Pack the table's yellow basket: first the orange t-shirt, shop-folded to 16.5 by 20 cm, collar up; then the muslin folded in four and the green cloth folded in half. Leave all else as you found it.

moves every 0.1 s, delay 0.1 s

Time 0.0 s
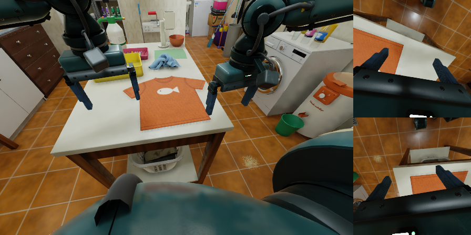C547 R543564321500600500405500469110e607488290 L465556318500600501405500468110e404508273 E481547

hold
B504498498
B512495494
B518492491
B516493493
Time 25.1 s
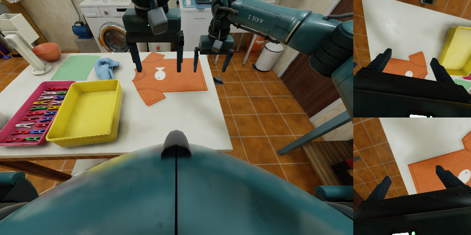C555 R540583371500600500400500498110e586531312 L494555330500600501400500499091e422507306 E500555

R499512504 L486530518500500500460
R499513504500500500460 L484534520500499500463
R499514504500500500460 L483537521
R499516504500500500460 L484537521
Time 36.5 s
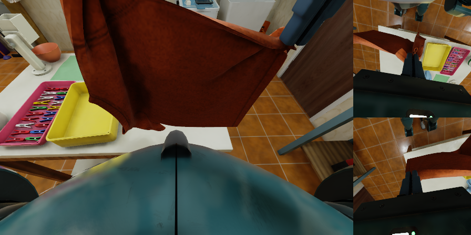C555 R542518294500600500400500498004e611491281 L485500292500600500400500498004e417475278 E500555

hold
hold
hold
hold
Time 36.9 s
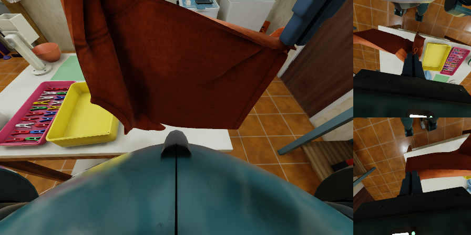C555 R542518294500600500400500498004e611491281 L485500292500600500400500498004e417475278 E500555

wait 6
R500505501 L500505502
R499511504 L501510505
R499518509 L501517511
R499522515500499500500 L500522516
R499523524 L500522525
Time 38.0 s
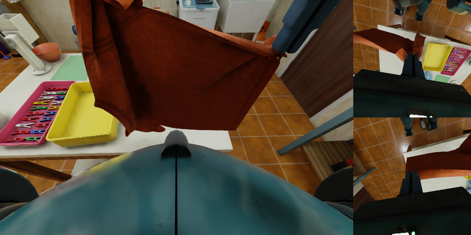C555 R542522295500600500400500498004e612493283 L486504294500600500400500498004e416477280 E500555

R498520533 L500519533e502510513
R498518540 L500517541e505509514
R499516543 L499516543e507510515
R500517542 L499516542e507511516
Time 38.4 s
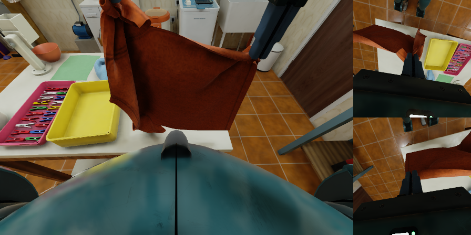C555 R541531308500600499400500497004e611498288 L486512307500600500400500498004e417481285 E500555

R500519539 L499518539e507512515
R499522537 L499521537e507512515
R499523536 L499523536
R499525535501501500500 L499524535
